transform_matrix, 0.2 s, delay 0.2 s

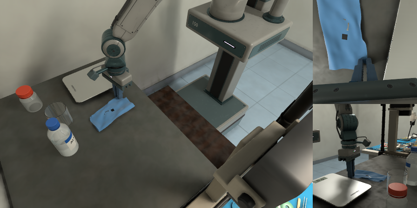R 633 10 14, 7 0 -100, 19 -98 1, 7. Camera 839 506 588, -40 -50 -77, -80 60 2
matrix: 0.979 0.193 0.066 0.633 0.194 -0.981 -0.001 0.010 0.064 0.014 -0.998 0.014; gripper: 0.007

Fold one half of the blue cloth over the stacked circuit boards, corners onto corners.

matrix: 0.979 0.196 0.065 0.632 0.196 -0.981 -0.003 0.016 0.064 0.015 -0.998 0.011; gripper: 0.000
